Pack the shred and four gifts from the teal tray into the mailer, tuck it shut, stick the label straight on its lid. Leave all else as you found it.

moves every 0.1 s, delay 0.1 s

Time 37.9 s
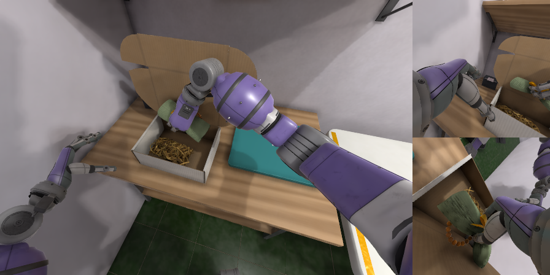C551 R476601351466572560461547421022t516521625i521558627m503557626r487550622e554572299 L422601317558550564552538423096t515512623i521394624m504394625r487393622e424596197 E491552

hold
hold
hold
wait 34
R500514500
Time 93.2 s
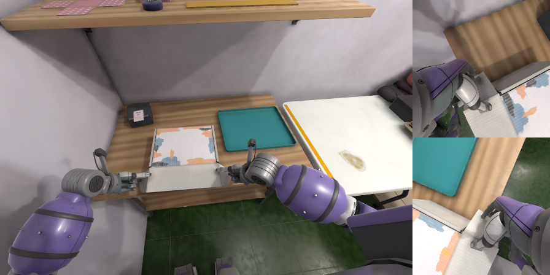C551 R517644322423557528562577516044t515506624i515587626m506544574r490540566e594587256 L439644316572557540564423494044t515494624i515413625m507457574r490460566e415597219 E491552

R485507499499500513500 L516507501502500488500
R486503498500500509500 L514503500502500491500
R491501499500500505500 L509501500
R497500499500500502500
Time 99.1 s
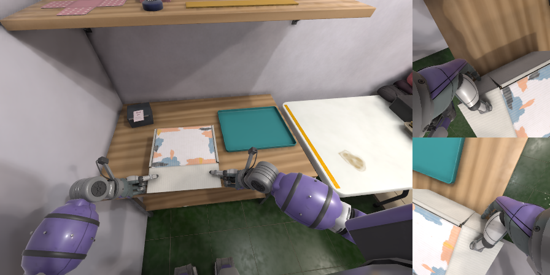C551 R511649321413542528547587515046t516504624i515585625m506543572r490540564e593589253 L446648316581541541548413492045t515494624i515413625m507456574r490460566e419599219 E491552

Ri499502500m500500503r500500502
L500501500t501494500i499501501
R500502500t499503500i500502500 Lt502494500
L500502500
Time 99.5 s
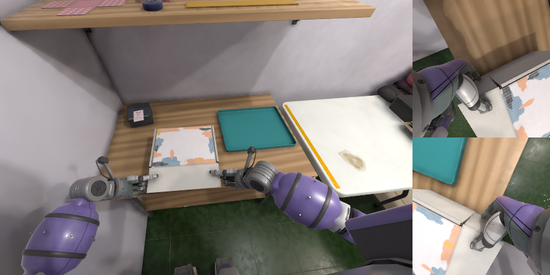C551 R511648321414543528548586516046t516505624i515587625m506543574r490540566e593590254 L446648316581541541548413492045t516494624i515412625m507456574r490460566e419599219 E491552

R500502500 Lt502494500
Rt499504500 L500502500t503494500i500501500
hold
Rt499505500 Lt502493501
Rt499506501 Lt502493501
hold
Rt498507501 L500502501500500499500
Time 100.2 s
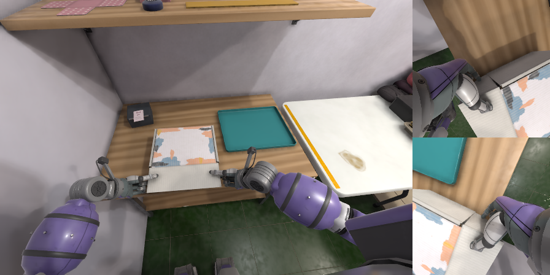C551 R511648321414543528548586516046t516504624i515587625m506543574r490540566e592590254 L446648316581541541548413492045t517494624i515413625m507456574r490460566e419599219 E491552

hold
Rt498507500 L501502500499500499500
L501502500499500499500
Lt502492500i500499500
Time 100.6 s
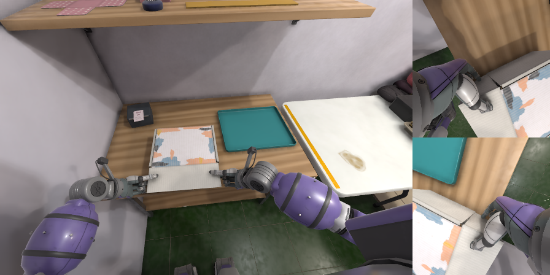C551 R511648321414543528548586516046t515505625i515587625m506543574r490540566e592590254 L446649316582540541547412492045t517495625i515413625m507456574r490460566e419599219 E491552

Rt499507499 L501502501500500499500
Rt499508499
L501502501500500499500
Rt498508500
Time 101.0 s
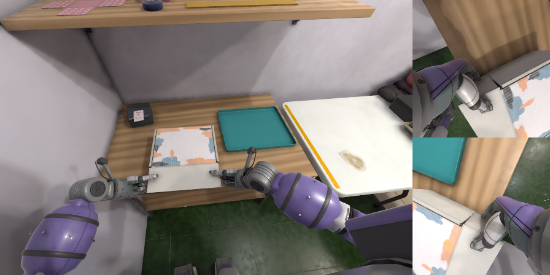C551 R511648321414543528548586516045t515505624i515587625m506543574r490540566e592590254 L446649316582539541546412491045t517495625i515412625m507456574r490460566e419599219 E491552

hold
Lt502491500
Li500501501
Rt500508500 L501502501499500499500
R501503500t500508501 L501503501i500501500
R501503500t501507501
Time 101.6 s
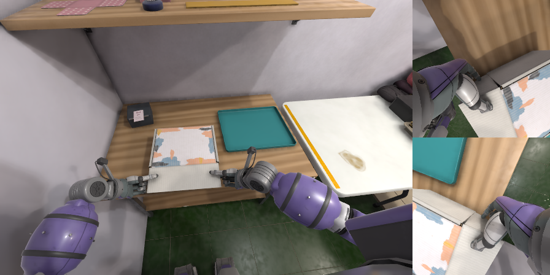C551 R511648321414543528548586516044t515507624i515587625m506543574r490540566e592590254 L446649316583539540546412491044t517493625i515412626m507456574r490460566e419599219 E491552

R501503500 L501503500500500499500
Rt501506500
R500503500t502506500 L501503500
Li499502500
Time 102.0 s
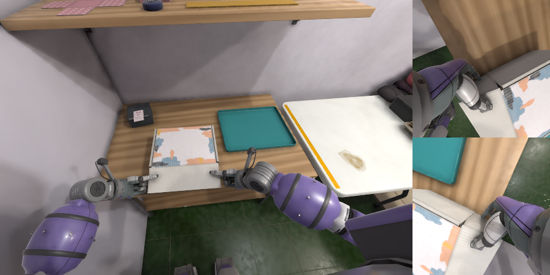C551 R511649321414543528548586516044t516507625i515587625m506543574r490540566e592590253 L446649316583538540545411491044t517493625i516412625m507456574r490460566e419599219 E491552

L501502500499500499500t502494500
Li499503500
hold
R501501501499500499500t502506500
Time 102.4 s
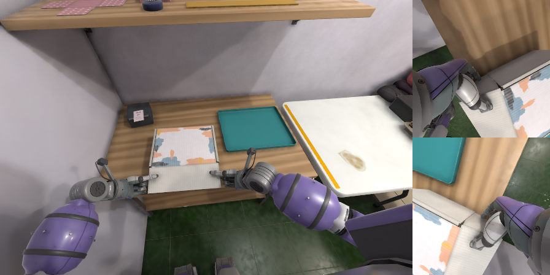C551 R511649321414543528548586516044t517506625i515587625m506543574r490540566e592590253 L446650316583538540545411491044t517493624i515412625m507456574r490460566e419599219 E491552

R502501501500500495500 L500501500499499504500i499503500
R502501502501500491500 L499501501499499509500
R502501502501500487500 L498502501499500512500
R502501503501500485500 L497502502498500514500
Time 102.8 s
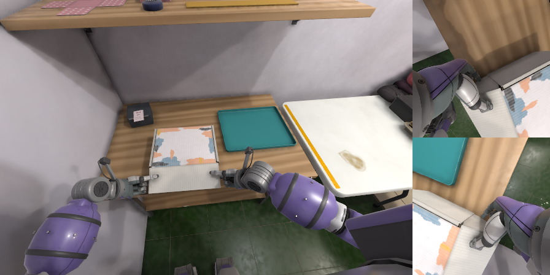C551 R511650321418550528555582517044t518507625i515587625m506543575r490540566e591591254 L445650316580545540552415492043t518493624i514414625m507456574r490460566e419599219 E491552

R502502503501500485500t501505500 L497502502498500515500t501495499i500499500
R502502504501500485500 L497501503499500515500i501498500e500501506
R502502504501500486500 L497502504499500514500
R501501504501501488500 L497502504499499512500
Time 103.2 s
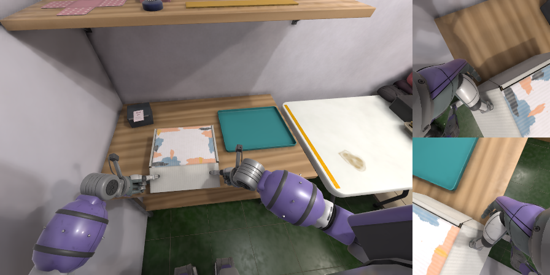C551 R513650322430565529571568518045t518506624i515587625m506543575r490540566e586593257 L444651317569561539568427493044t519494624i515413625m507456574r490460566e420599220 E491552

R501501502500501492500 L498501503499499508500
R500501501t500504500e497499505 Lt501495501
L500500500
Rt500503500
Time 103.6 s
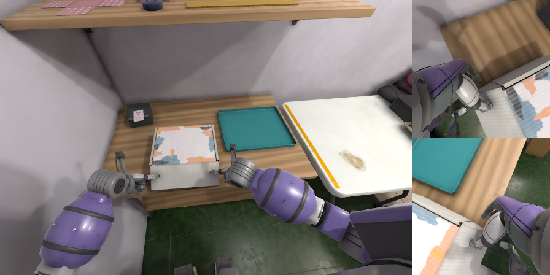C551 R513651323437571530577561518043t519508624i515587625m506543575r490540566e583594259 L443651318563567539575434494042t519491624i515413625m507456574r490460566e421600222 E491552

Rt500502500
R500500500500499500500 L499499500t498498500i500503500
R501495500503495497500 L494490497500501501500t497500500i500508500
R501489500506490493500 L490479495501503504500t497500500i500512500
R500483501509484488500t500502500 L495474500504508511500t498501500i500512500
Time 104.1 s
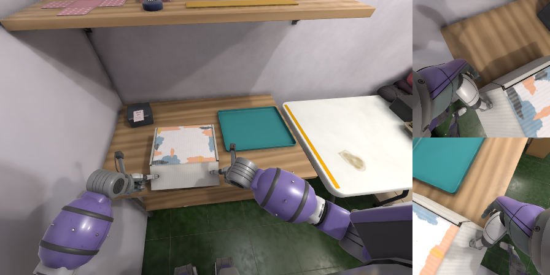C551 R514650323437572529577560521043t518508624i515587625m506543575r490540566e584594260 L442650317563568539575434494039t517490624i515416625m507456574r490460566e420600222 E491552

R499479502512479485500t500501500 L504476506506513518500t499493500i500504500
R499478503514476482500t498498500 L509477512508515522500t500477497i501515497m500500498r500500498
R497479504515474481500t497497500e508490515 L510478515508516523500t500497500i500502500m500500501r500500501
R494484504515474482500e506491515 L508480525508516522500t499499500r500500501
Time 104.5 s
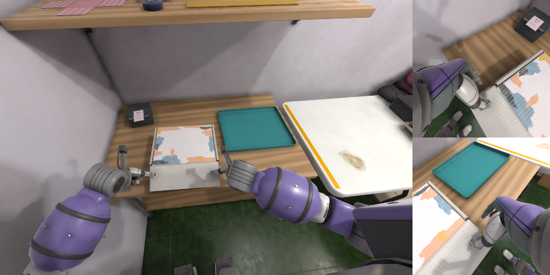C551 R514642324445580525577537552042t518509624i515587625m506543575r490540566e586591263 L442640319552578536585454476024t515482624i516429625m507456573r490460565e417598223 E491552

R492487504515474482500e504492513 L506481538508516523500t500499500i500500501m500500501
R489490505515474482500e500494511 L502484552508516523500t501480496i502517495m500500498r500500498
R487494506515475482500e498495511 L499487559508516522500t500499500i499499500m499500500r499500500
R485498505515474481500e497496511 L493488562508516522500t500504501r500500501
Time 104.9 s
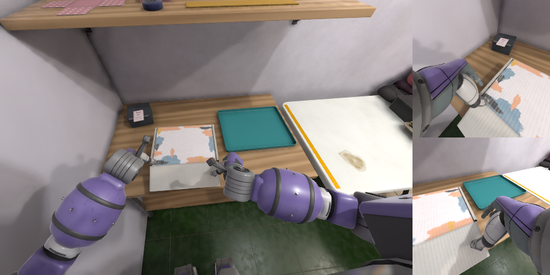C551 R511636325459588525557504582044t516506624i515587625m506543575r490540566e588587269 L444632333532588535587487452013t516474623i516436624m507457574r490460566e417597237 E491552

R484501504515475482500e497497510 L487489557508515522500t499508502m500500501r500500501
R482504504515474482500e496497510 L479488553508516523500
R482507504514475483500e495498510 L474489548508517523500i500499500
R485507503510480486500e495498509 L469489544509516522500
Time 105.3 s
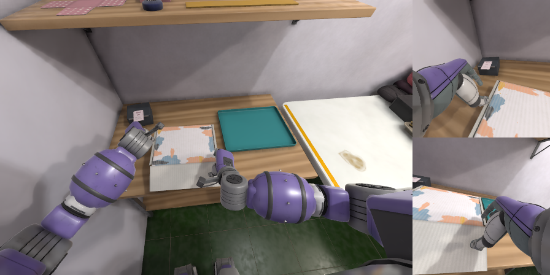C551 R505637328473591532520473594044t516506624i515587625m506543575r490540566e586586274 L438627358511591540572521434020t515478624i515429625m506456574r490460566e416592254 E491552

R489508502506485490500e496498508 L467490542509516522500
R494510502499492495500 L467489541508516522500
R498514501494497498500t500501500 L468491539507515521500
R500512501500500500500 L473493532507513517500
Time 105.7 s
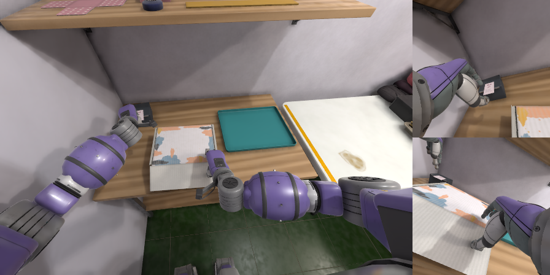C551 R500640329480592535493463593044t515506624i515587625m506543575r490540566e584585277 L424622377492586550544548424020t515478624i515429625m506456574r490460566e413584263 E491552

R501511499509501501500 L480495524505510513500
R501513499515501502500 L489499512503505506500
R501514500517501502500i500497501
R502514500519500502500e489512488 L500501501500500500500
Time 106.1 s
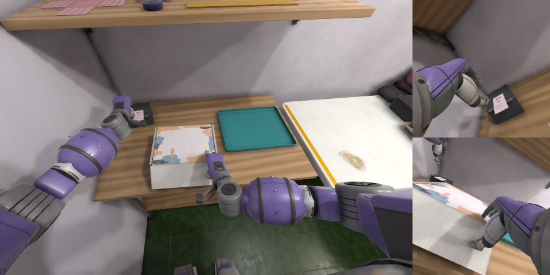C551 R500642329479587544493454588045t515507624i515589625m506543575r490540566e583588274 L415619387483580558522560423020t515478624i515429625m506456574r490460566e413580269 E491552

R501513500519500502500e487511491
R501513502519501502500i500494500e484512492 L500500501
R501513502519501502500
R501512503519501502500i500492500
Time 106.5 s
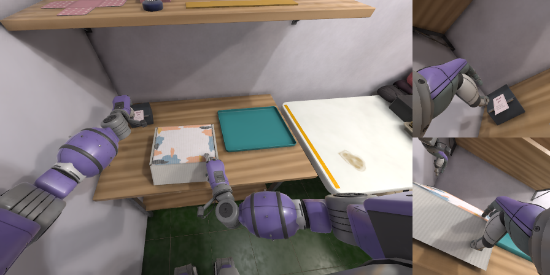C551 R500645330477572566494431573046t515506624i515591625m506543575r490540566e578593270 L415620387483580558522560423020t515478624i515429625m506456574r490460566e413580269 E491552

R501511504519501502500
R501511505520501502500i500490501
R501511505520500502500i501489501
R501510504517500502500i501488501
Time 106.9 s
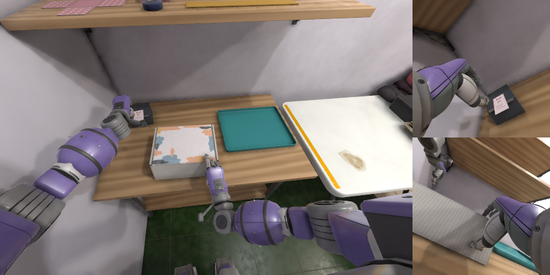C551 R500648331477550583496414550047t516506624i515592625m506543575r490540566e568598268 L415619387483580558522560423020t515478624i515429625m506456574r490460566e413580269 E491552

R501508504515500502500i501487501
R501506503509501501500i501485501
Rt499500500
Ri501483500
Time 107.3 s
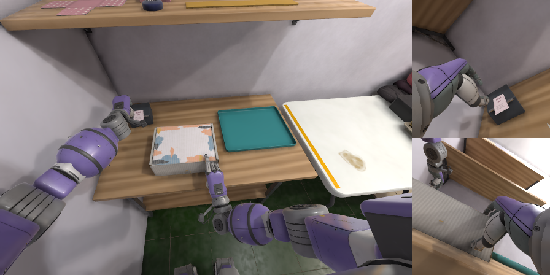C551 R500649333475531592497405532047t515506624i515593625m506543575r490540566e556601266 L415619387483580558522560423020t515478624i515429625m506456574r490460566e413580269 E491552

Ri501482500
hold
Ri501481500
Ri501480500 L500501501
Rt499501500i502479499
hold
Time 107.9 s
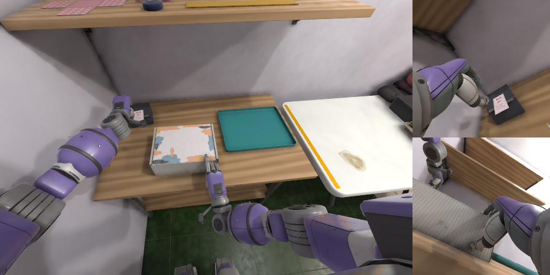C551 R500649333476531592497405532047t515506624i515592625m506543575r490540566e556601267 L415620387483580558522560423020t515478624i515429625m506456574r490460566e413580269 E491552

Ri502478499
R502504501500500500500t499502501i501478499
Ri501477499
R502503502i501476499 L500503501
Ri502476499e501503504 L500508500e505511498
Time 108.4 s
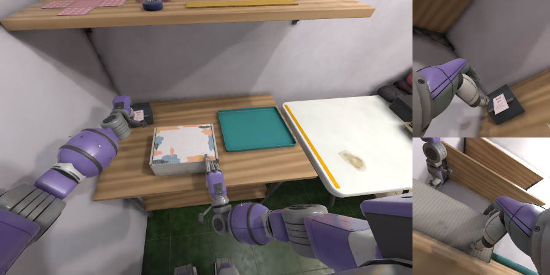C551 R500649333476531592497405532047t515505624i515591625m506543575r490540566e557601267 L415620387483580558522560423020t515478624i515429625m506456574r490460566e413580269 E491552

R502503502t500503500i502476498e506507507 L501514500499500500500e507522496
R502503502i502476498e512511509 L501519499e507530495
Rt501503500i502475498e515514509 L500516501500500500500e506532496
Ri502474498e517517510 L500519500e506536496
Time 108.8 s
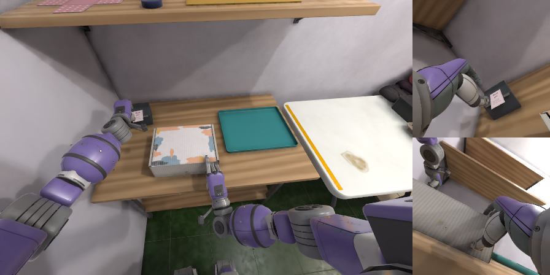C551 R500646330476532592497405532047t515505625i515590625m506543575r490540566e561600266 L416623384483581557522559422020t515478624i515429625m506456574r490460566e416585265 E491552

Rt501504500i502474498e518519510 L499519501e506537497
Ri502473498e517519509 L499516502e506536498
R501503502i502472498e515519507 L500516502e507534498
R501504501t502505500e513518506 L500514502e508531499
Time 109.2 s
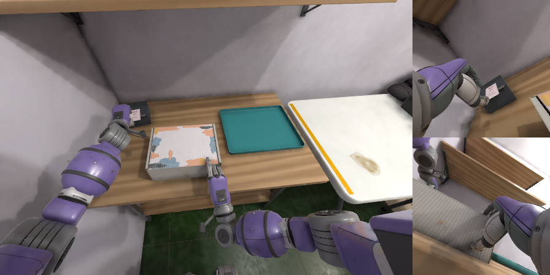C551 R501637322476532592497405532047t516505624i515590625m506543575r490540566e570598262 L417622376484581556522559422020t515478624i515429625m506456574r490460566e420591256 E491552

Ri502472498e510516505 L500513502e509528499
R502505501i502471498e508514503 L499510502501500500500e510524499
Rt502506501e505511502 L500506502e511519500
R501506501i502471497 L500504501501500500500e511514500
